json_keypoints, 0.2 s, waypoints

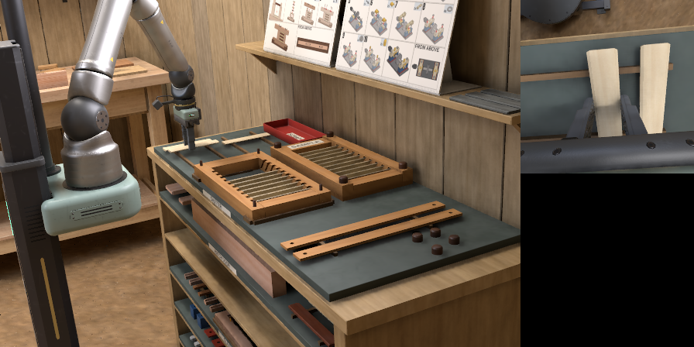R 391 283 47, 0 0 -100, -1 100 0, 33. Base. Camera -214 -1687 640, 37 87 -33, 91 -42 -8
{"arm": {"points": [391.3, 283.6, 167.3, 391.3, 257.0, 47.3, 391.0, 309.7, 47.3]}, "base": [0.0, 0.0, 0.000]}

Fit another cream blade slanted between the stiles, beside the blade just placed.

{"arm": {"points": [392.2, 278.6, 203.1, 392.1, 260.9, 84.0, 392.0, 280.9, 82.7]}}
